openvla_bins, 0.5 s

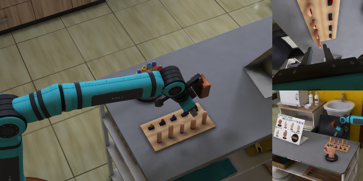R 208 72 1708, 41 46 79, -42 -68 61, 35. Camera 1480, -4 -66 -75

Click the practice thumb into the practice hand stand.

132 132 139 128 128 128 82
